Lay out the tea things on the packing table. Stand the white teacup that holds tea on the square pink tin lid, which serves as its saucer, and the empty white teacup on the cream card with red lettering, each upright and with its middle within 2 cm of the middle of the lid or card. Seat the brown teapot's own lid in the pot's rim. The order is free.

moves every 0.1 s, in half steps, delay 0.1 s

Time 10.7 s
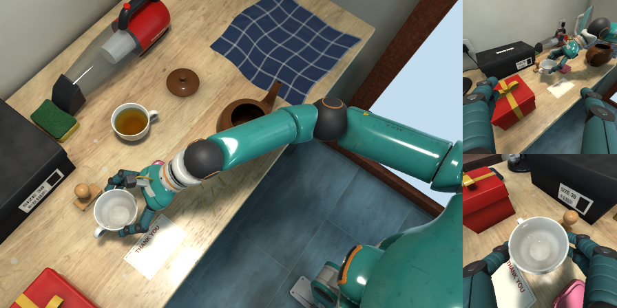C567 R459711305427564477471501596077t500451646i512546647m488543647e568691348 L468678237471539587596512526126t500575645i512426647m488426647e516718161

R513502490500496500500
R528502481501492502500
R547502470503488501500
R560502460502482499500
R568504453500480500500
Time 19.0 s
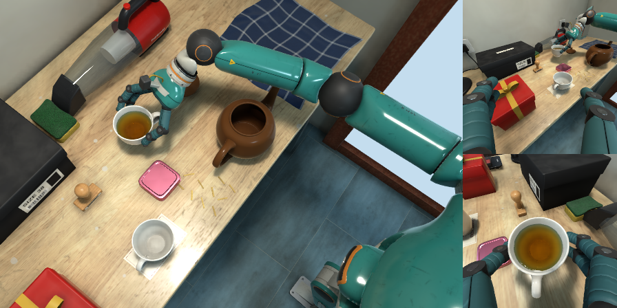C567 R464708353436565459445499584077t500451645i512547647m488543647e573681359 L468678237471539587596512526126t500575645i512426647m488426647e516718161

R500498500
hold
hold
hold
hold
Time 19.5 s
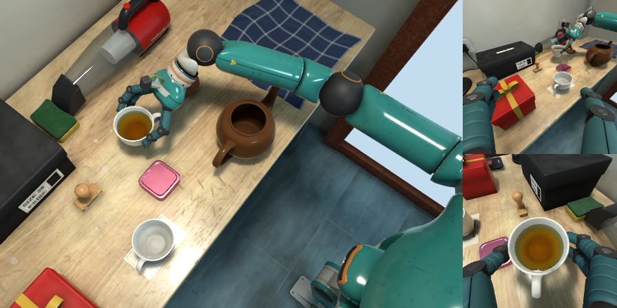C567 R464708353436565459445500584077t500451645i512547647m488543647e573682359 L468678237471539587596512526126t500575645i512426647m488426647e516718161

hold
hold
R506498487500498500500
R514498473500494500500
R525500460499492498500
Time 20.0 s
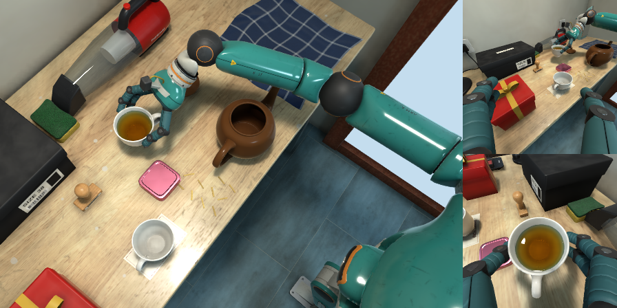C567 R465708352436565458445499583077t500451645i512547647m488543647e574682359 L468678237471539587596512526126t500575645i512426647m488426647e516718161

R530500448499490498500e520526511
R534498436500488500500
R536498428500486500500
R537500432500486500500
R533502439499488498500
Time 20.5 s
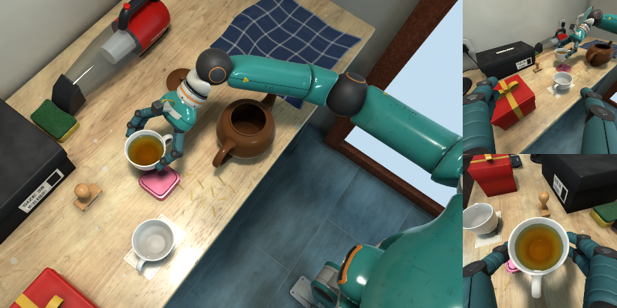C567 R472708336441565452437500578077t500451645i512547647m488543647e579688362 L468678237471539587596512526126t500575645i512426647m488426647e516718161

R522516462499492498500
R510526482
R503528494500498500500
R499520498
R500510500
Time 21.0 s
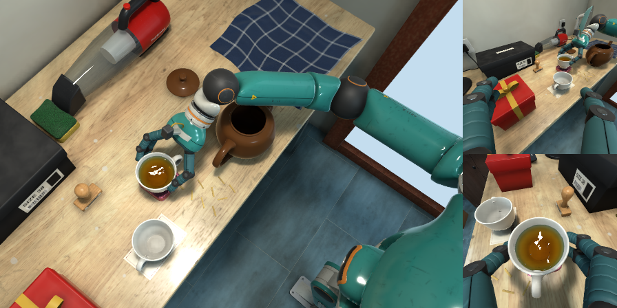C567 R477713327445566449432500574077t500451645i512547647m488543647e582693363 L468678237471539587596512526126t500575645i512426647m488426647e516718161

hold
hold
hold
hold
hold
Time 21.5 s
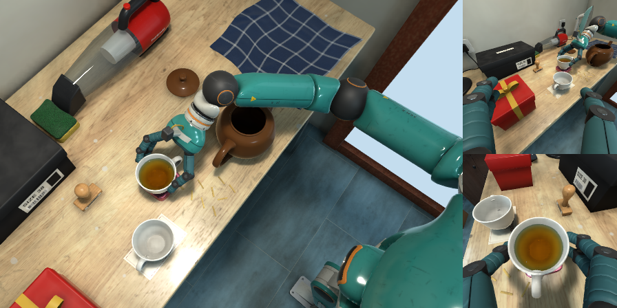C567 R477714327445565449432500573077t500451645i512547647m488543647e582693363 L468678237471539587596512526126t500575645i512426647m488426647e516718161

hold
hold
hold
hold
hold
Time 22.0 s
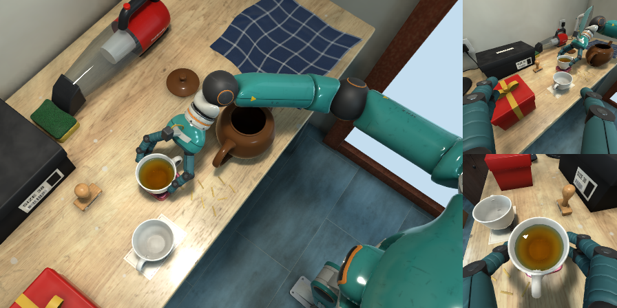C567 R477714327445566449432500573077t500451645i512547647m488543647e582693363 L468678237471539587596512526126t500575645i512426647m488426647e516718161

hold
hold
R501500502t500511500i500491499m500491499
R500500500t500505500i500496500m500496500
Rt500499500i500501500m500501500
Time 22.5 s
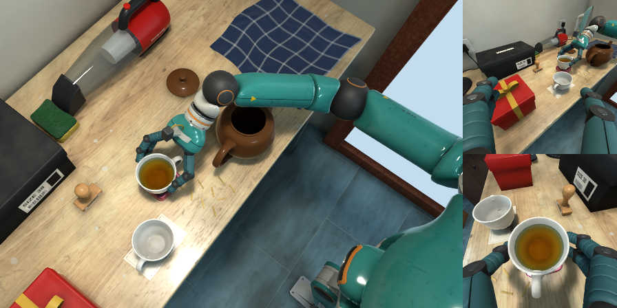C567 R477714327445566449432500573077t500451645i512547647m488543647e582693363 L468678237471539587596512526126t500575645i512426647m488426647e516718161

Rt500498500i500502500m500502500
Rt500497500i500503500m500503500
R500498500t500496500i500504500m500504500
Rt500492500i500509500m500511500
Rm500511500
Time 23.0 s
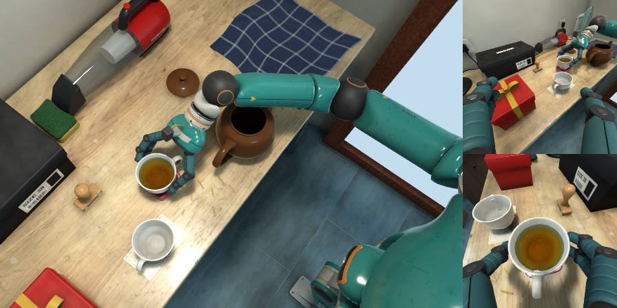C567 R477714327445566449432500573084t500447645i512550647m488546647e582693363 L468678237471539587596512526126t500575645i512426647m488426647e516718161

Rt500496500i500505500
hold
R501492502t500504500i500497500m500498500
R502476503
R506456506
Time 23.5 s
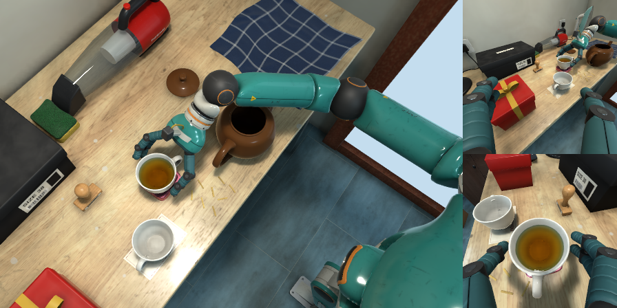C567 R477713327445566449432500573097t500442645i512557647m488557647e582693363 L468678237471539587596512526126t500575645i512426647m488426647e516718161

R507434508t500501500
R511430523502502499500
R516446551506510499500
R519472575511516498500
R519492591512520500500
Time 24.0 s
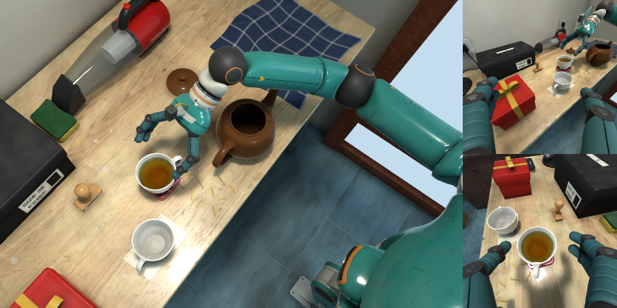C567 R480699333443567452435499576092t500445645i512554647m488554647e583685367 L468678237471539587596512526126t500575645i512426647m488426647e516718161

R519508600513520499500
R519518603512522497500
R519520603513522499500
R519524600515522498500
R518528598515522498500e529506513
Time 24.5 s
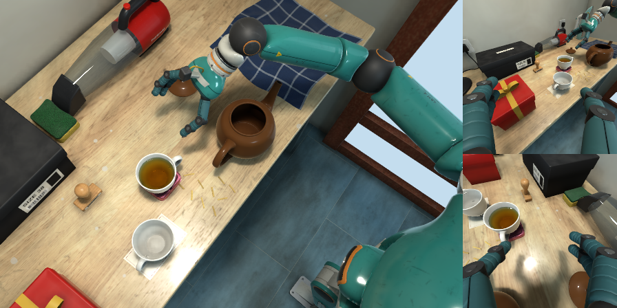C567 R485700360436572472451490586092t500445645i512554647m488554647e593682374 L468678237471539587596512526126t500575645i512426647m488426647e516718161

R517532597513522499500
R516532590513520499500
R514528580511518498500
R513524565509516499500
R509516543506510499500
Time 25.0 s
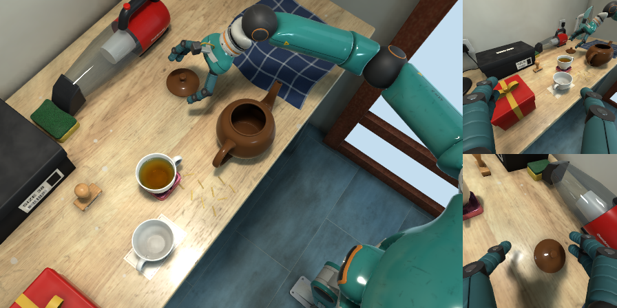C567 R491708386434575493467480592092t500445645i512554647m488554647e600683377 L468678237471539587596512526126t500575645i512426647m488426647e516718161

R504508523504506500500
R501502509
hold
hold
hold
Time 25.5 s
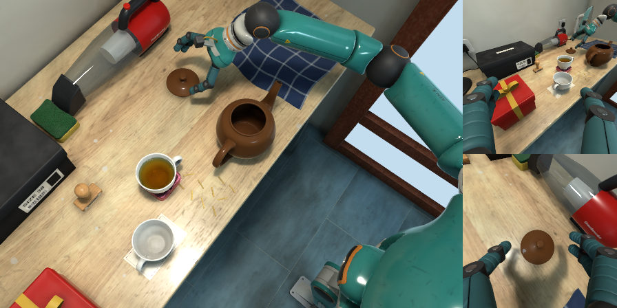C567 R492710392434575500472476593092t500445645i512554647m488554647e602683378 L468678237471539587596512526126t500575645i512426647m488426647e516718161

R491510501t500502500i500497500m500497500
R483522503t500511500i500488500m500489500
R483530503i500488500m500488500
R489530502t500509500i500488500m500488500
R496530500t500505500i500488500m500488500
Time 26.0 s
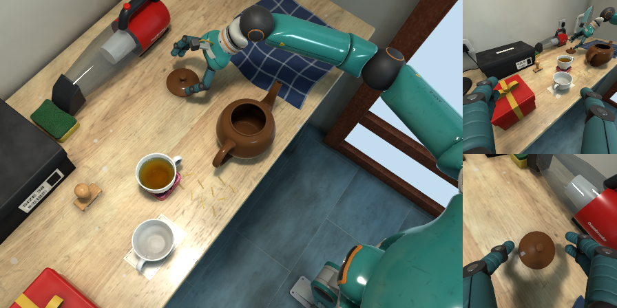C567 R489714393434575500472476593076t500452645i512546647m488546647e599684377 L468678237471539587596512526126t500575645i512426647m488426647e516718161

R500528500t500504500i500488500m500488500
R501524502t500505500i500488500m500488500
R500520500t500509500i500488500m500488500
R500510500t500512500i500489500m500488500
Rt500512500i500495500m500494500
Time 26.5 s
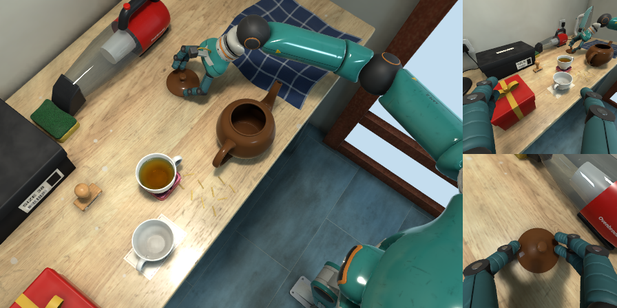C567 R489721393434575500472476593052t500460645i512530647m488530647e599688376 L468678237471539587596512526126t500575645i512426647m488426647e516718161

Rt500512500i500495500m500495500
Rt500501500
Rt500504499i500494499m500494499
Rt500505500i500495500m500495500
Rt500505500i500495500m500495500
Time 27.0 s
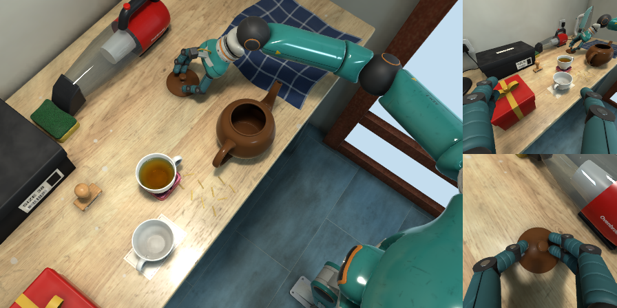C567 R489721393434575500472476593032t500472645i512521647m488521647e599688376 L468678237471539587596512526126t500575645i512426647m488426647e516718161

Rt500504500i500496500m500495500
Rt500504500i500495500m500495500
Rt500505500i500495500m500499500
Ri500495500m500501500
Rt500504500i500495500
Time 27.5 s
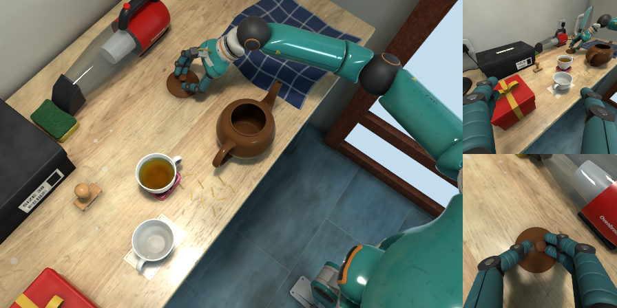C567 R489721393434575500472476593018t500480645i512514647m488515647e599688376 L468678237471539587596512526126t500575645i512426647m488426647e516718161

Rt500505500i500500499
Rt500505500
Rt500505500
Rt500506500
Rt500501499i500500501
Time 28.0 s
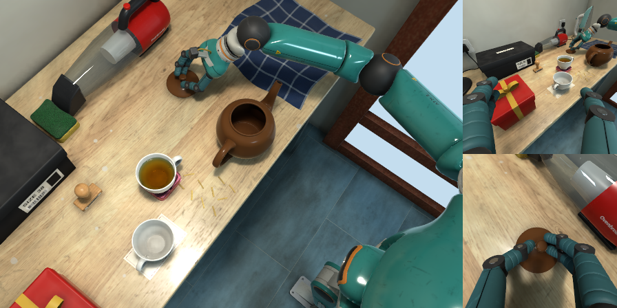C567 R489721393434575499472476593015t500484646i512515646m488517647e599688376 L468678237471539587596512526126t500575645i512426647m488426647e516718161

Rt500504498i500497499m500496499
Rt500505497i500495498m500494498
R500500500
R502488499
R502470499t500504499
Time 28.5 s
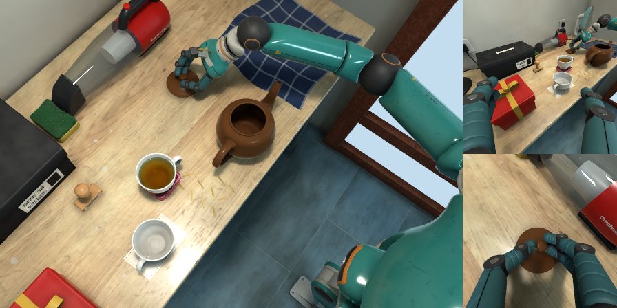C567 R489721393434575500472476593012t500486645i512514646m488517647e599688376 L468678237471539587596512526126t500575645i512426647m488426647e516718161

R503442498t500503499i500498500m500496499
R508426493
R516416488t500504499
R525414483t500505498
R539420475i500497499m500495498
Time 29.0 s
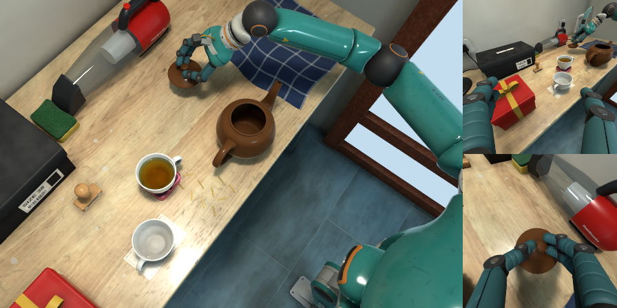C567 R491706391434575500472476593012t500485645i512513646m488516647e601681378 L468678237471539587596512526126t500575645i512426647m488426647e516718161

R552428467
R563442458
R570456454
R565472457
R557480462499498498500e543496510
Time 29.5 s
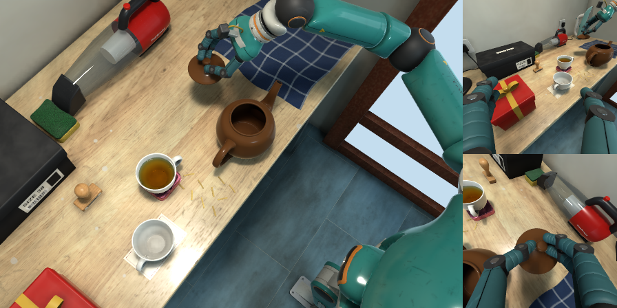C567 R505688382434575500473476593012t500486645i512513646m488516646e613673383 L468678237471539587596512526126t500575645i512426647m488426647e516718161

R539490472
R525494483
R512496493
hold
hold
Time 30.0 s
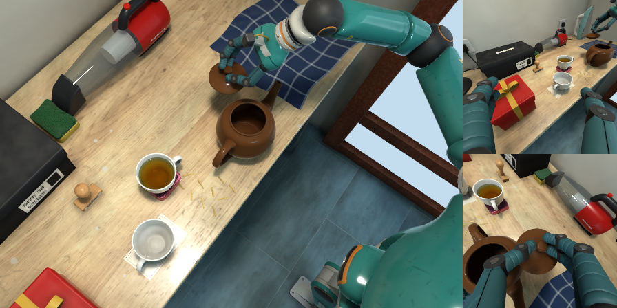C567 R515685375434575499472476593012t500486645i512513646m488516646e620672385 L468678237471539587596512526126t500575645i512426647m488426647e516718161

hold
R506502487501500502500
R517504474505500504500
R528504458507500508500
R533504446508500509500
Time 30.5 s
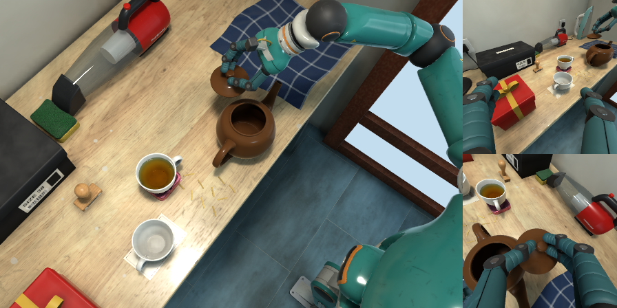C567 R517685372433575500472475593012t500486645i512513646m488516646e622673385 L468678237471539587596512526126t500575645i512426647m488426647e516718161

R538508438508500509500
R538508438508500509500
R531508449507500508500
R522512462506500506500
R513518478
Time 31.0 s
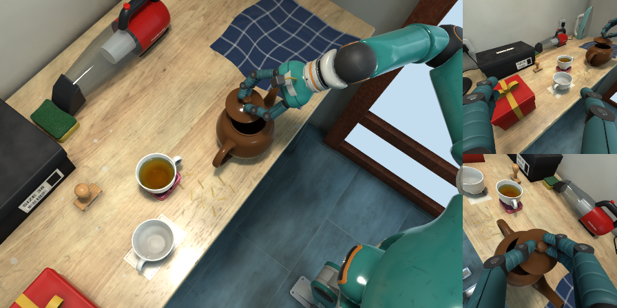C567 R525687357427568506475465590011t500486645i512513646m488516646e630673385 L468678237471539587596512526126t500575645i512426647m488426647e516718161

R506524490
R502520496
R502514496
R502510496497500499500
R501508497494500497500
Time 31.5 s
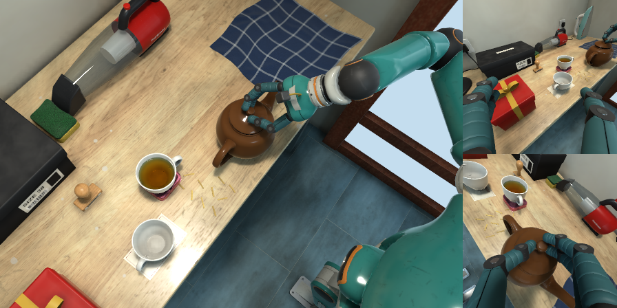C567 R527692353426567507475464590011t500486645i512513646m488516646e632676385 L468678237471539587596512526126t500575645i512426647m488426647e516718161

R498506501489500493500
R497506506485500490500
R496504505489500493500
hold
hold
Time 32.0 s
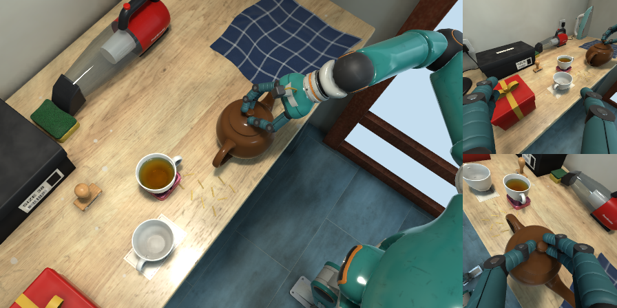C567 R527694354430572500474474593011t500486645i512512646m488516646e631676385 L468678237471539587596512526126t500575645i512426647m488426647e516718161

hold
R501500502t500502499i500499499m500497499
Rt500499500i500499500m500499500
R500498500t500498500i500502500m500502500
Rt500497500i500503500m500503500
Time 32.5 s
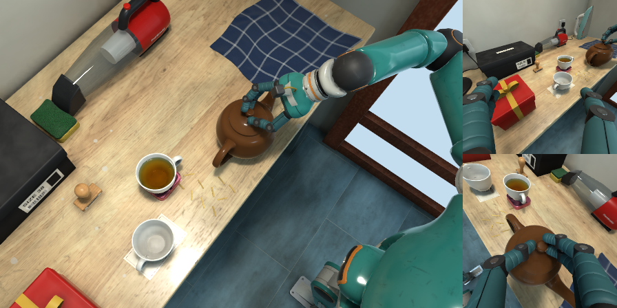C567 R527694354430572500474474593012t500485645i512512646m488516646e631676385 L468678237471539587596512526126t500575645i512426647m488426647e516718161

R500496500t500497500i500505500m500504500
R500492500t500492500i500509500m500508500
R503478501t500484500i500517501m500516500
R507464500t500477500i500524501m500522500
R511442503t500480500i500521501m500518500
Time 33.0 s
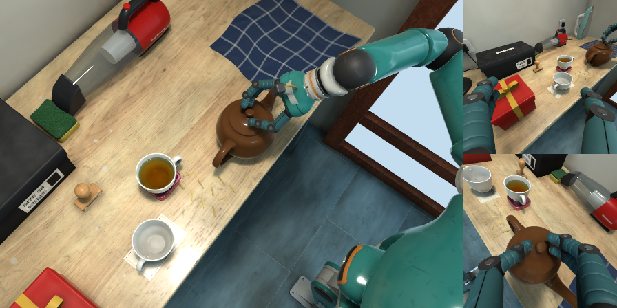C567 R527691354430572500474474593029t500476645i512521646m488525647e631675385 L468678237471539587596512526126t500575645i512426647m488426647e516718161

R515426510t500487500i500514500
R529430534
R542448559
R547470577
R545482576i500501500
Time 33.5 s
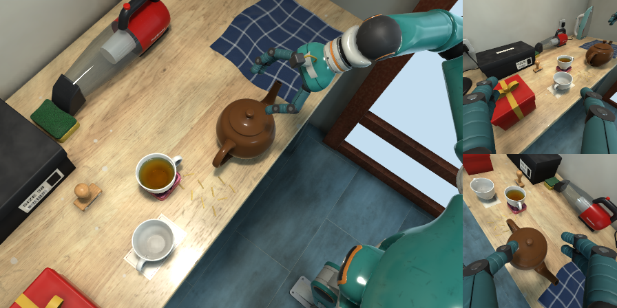C567 R534675361430572500474474593068t500457646i512542647m488542647e637666385 L468678237471539587596512526126t500575645i512426647m488426647e516718161

R534492557
R521494536
R510498517
R503500505500500500500
hold
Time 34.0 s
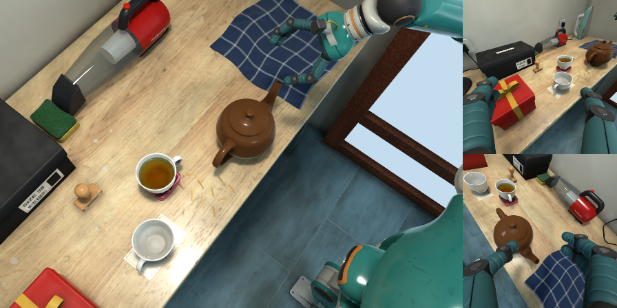C567 R542672374430572500474474593069t500456646i512543647m488543647e649663384 L468678237471539587596512526126t500575645i512426647m488426647e516718161

hold
hold
hold
hold
hold
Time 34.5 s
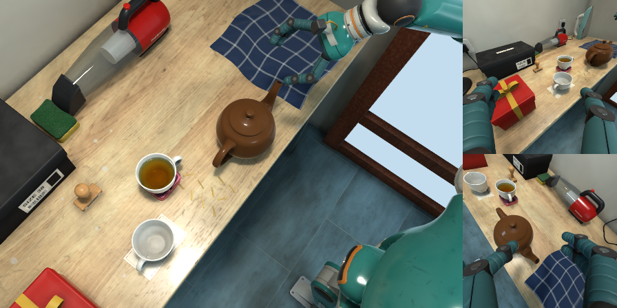C567 R542672374430572500474474593069t500456646i512543647m488543647e650663384 L468678237471539587596512526126t500575645i512426647m488426647e516718161

hold
hold
hold
hold
hold
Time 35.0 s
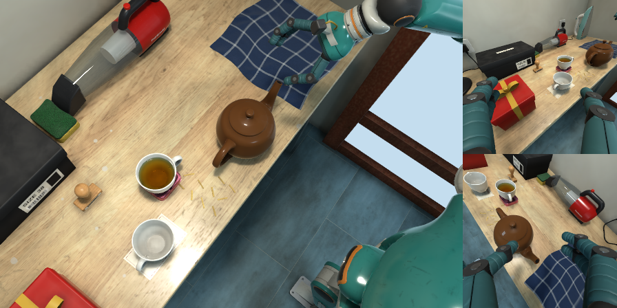C567 R542672374430572500474474593069t500456646i512543647m488543647e650663384 L468678237471539587596512526126t500575645i512426647m488426647e516718161

hold
hold
hold
hold
hold
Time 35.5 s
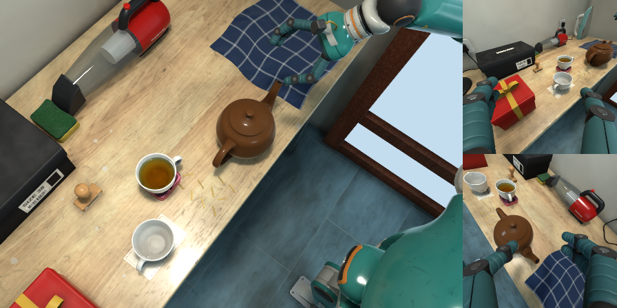C567 R542672374430572500474474593069t500456646i512543647m488543647e650663384 L468678237471539587596512526126t500575645i512426647m488426647e516718161

done
